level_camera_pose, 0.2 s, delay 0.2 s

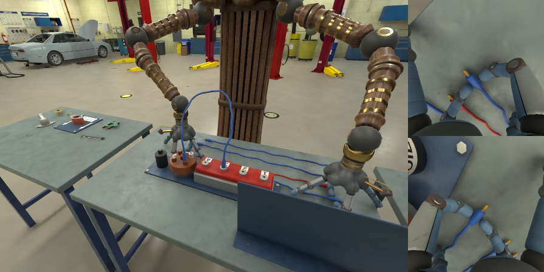R -120 592 830, 0 100 0, 60 0 80, 26, tips 0 -23 163, 146 0 157, 0 23 162, -141 0 162. L 488 592 493, 0 100 0, -21 0 -98, 25, tips 0 22 162, 146 0 158, 0 -22 162, -146 0 158. Base. Camera 592, -1 51 86, 100 2 0
R470648458500600500560500580026t500500500i500500500m500500500r500500500 L622648373500600500479500402025t500500500i500500500m500500500r500500500 B500500500

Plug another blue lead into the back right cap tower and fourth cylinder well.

R470648457500600500560501580017t500505500m500496500r495500495 L622649373500600500479500402017t500496501m500504501
